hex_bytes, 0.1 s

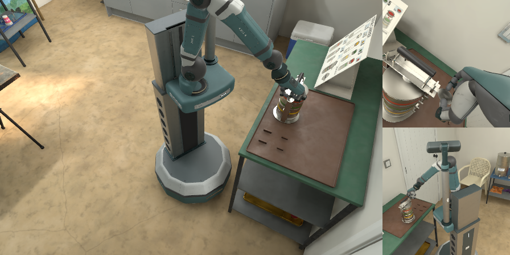R 408 840 789, 7 99 13, 86 1 -51, 14, tips 17 26 107, 18 66 108, 6 45 63. Base. Camera 1841, -3 79 61, 100 4 0

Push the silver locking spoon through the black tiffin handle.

81980680A7EC81B803FFF800800800800800800800800800800800800
